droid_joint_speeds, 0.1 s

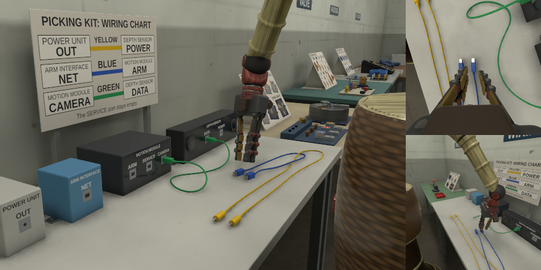R joints 40 51 26 70 17 47 -127, 535 -348 58, -2 30 -95, 96 -26 -10, 28. Torso joints 416. Base. Camera 95 666 405, 48 -84 -25, -87 -50 1

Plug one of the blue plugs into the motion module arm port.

[-0.04, 0.13, 0.04, -0.06, 0.04, -0.10, -0.01, 0.82, 0.000, 0.000, 0.000, 0.00]
